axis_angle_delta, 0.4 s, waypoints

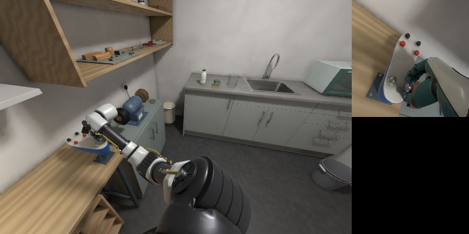R 595 -368 1023, 1 0 -100, 100 2 1, 22, tips 15 28 125, 24 65 125, 6 66 125, -10 41 66, -21 39 60. Base. Camera 29 -85 1535, 31 -74 -60, -92 -39 1

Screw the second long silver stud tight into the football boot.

position: -0.1 0.0 0.0; rotation: 0.15 0.08 -0.99 0.5; gripper: 1.0; thumb: 0.0 0.7 0.0; index: 0.0 -0.6 0.0; middle: 0.0 -0.6 0.0; little: 0.0 0.0 0.0
base: 0.0 0.0 0.0
